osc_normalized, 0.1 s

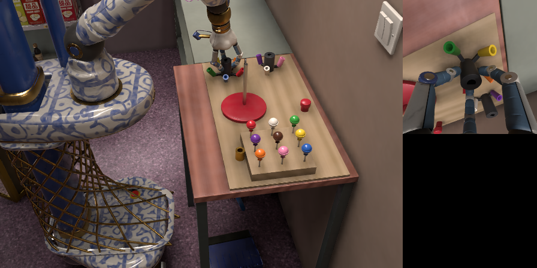R 475 191 60, 12 12 -99, 72 67 17, 36, tips 0 -28 147, 24 14 147, -20 11 147. Base. Camera 390 -1074 916, -1 73 -69, 100 -2 -4

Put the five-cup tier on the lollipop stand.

[0.000, 0.000, 0.000, 0.000, 0.000, 0.000, 0.54, 0.000, 0.000, 0.000, 0.000, 0.000, 0.000, 0.006, -0.004, 0.000, 0.000, 0.000, 0.000]
